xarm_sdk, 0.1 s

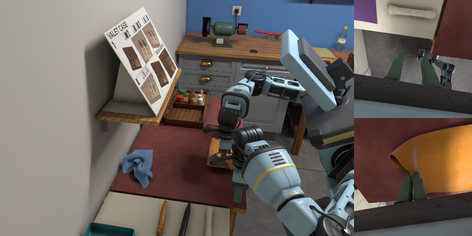R 489 57 45, -1 13 -99, 8 -99 -13, 5. L 418 323 151, 0 1 -100, 0 -100 -1, 34. Base. Camera 445 997 818, 22 -83 -52, -97 -26 2
right.set_servo_cartesian([489.5, 56.9, 44.5, -172.7, -0.1, 4.5])
right.set_gripper_position(36)
left.set_servo_cartesian([417.7, 322.7, 150.8, -179.5, 0.2, 0.0])
left.set_gripper_position(266)
base.move(0.0, 0.0, 0.0)

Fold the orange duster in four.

right.set_servo_cartesian([491.4, 31.5, 69.4, -163.6, 0.3, 4.5])
right.set_gripper_position(2)
left.set_servo_cartesian([417.6, 322.6, 150.9, -179.5, 0.2, 0.0])
